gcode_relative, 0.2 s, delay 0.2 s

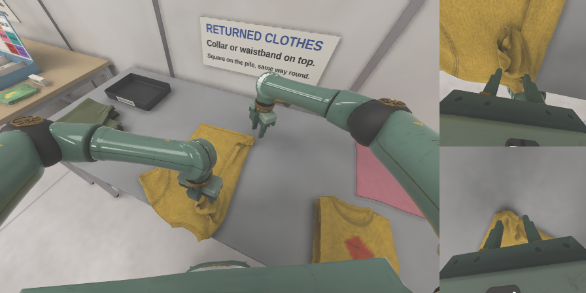R 595 -195 86, 0 -1 -100, -95 -31 0, 42. L 334 32 84, -1 0 -100, -46 -89 1, 45. Base. Head -4 52. Camera 135 -6 586, 61 -4 -79, -7 -100 0

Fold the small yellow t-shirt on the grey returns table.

M100 (base) 6.0 12.1 0.0
